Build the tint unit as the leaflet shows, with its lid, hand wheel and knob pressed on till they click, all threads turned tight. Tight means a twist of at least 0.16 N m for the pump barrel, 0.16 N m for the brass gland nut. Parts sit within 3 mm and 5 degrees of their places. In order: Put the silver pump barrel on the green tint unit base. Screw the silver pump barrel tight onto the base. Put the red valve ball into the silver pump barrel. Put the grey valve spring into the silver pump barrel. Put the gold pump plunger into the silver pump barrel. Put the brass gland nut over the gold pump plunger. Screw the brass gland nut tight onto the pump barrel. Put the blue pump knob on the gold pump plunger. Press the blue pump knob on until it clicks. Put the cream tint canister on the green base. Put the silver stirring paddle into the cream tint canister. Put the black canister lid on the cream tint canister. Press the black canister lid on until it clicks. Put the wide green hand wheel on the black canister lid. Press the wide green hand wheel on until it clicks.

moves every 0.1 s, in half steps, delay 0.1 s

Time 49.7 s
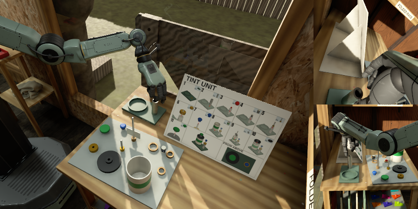C545 R511659429502600497554496416048t519517651i529599653m507571641r487549580e406608435

Ri493514496m501495470
Rm501499488
Rm501499495
hold
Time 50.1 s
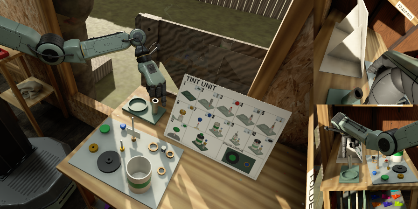C545 R511659429502600497554496416081t519488648i520623649m508553591r487549580e406608435

Rm500500499
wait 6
R500474496498492502500t500507501i499496501
R499448490496484502500t500511501i499492501
R494438468496476502500t500512501i500490500
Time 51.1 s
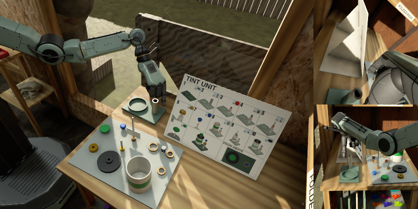C545 R511658429501600497555496417080t519488648i520622649m508552590r487549580e406609435

R490442443494466505500t500511500i500494499
R487460417493458507500t500511500i500497498
R485478403491452507500t500511500i500496499
R485492399491448505500t500511500i500493500
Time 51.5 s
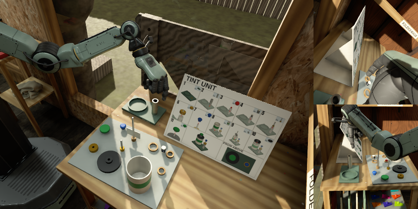C545 R509645418500600492575495434057t519505649i519609650m508552590r487549580e403615427

R485500401489446505500t500510500i500491500
R483506403488444503500t500509500i500490500
R483512405488444501500t500509500i500489500
R484518407488446499500t500509500i500489500
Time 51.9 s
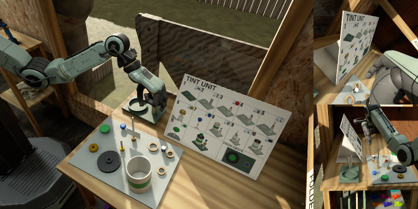C545 R506644395501599483596494471039t519518649i519599650m508552590r487549580e396624412

R484526411488446499500t500509500i500489500
R485534415490448499500t500508500i501489500
R485546423490450497500t501504499i501493499m500500499
R486564431489450495500t502523494i503476494m500500497r500500497
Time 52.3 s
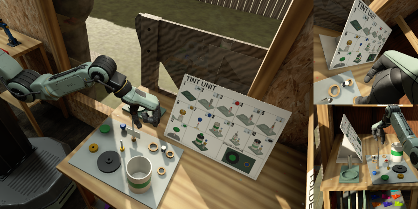C545 R503649375510597477599493513021t519529649i520585650m508552590r487549580e390628398

R488580443491454495500t500501500i500498500m500500501r500499500
R490592461493458495500t500505499i500495499m500500501r500499500
R494594479493464495500t499490503i498510503r500500502
R497576492496476496500
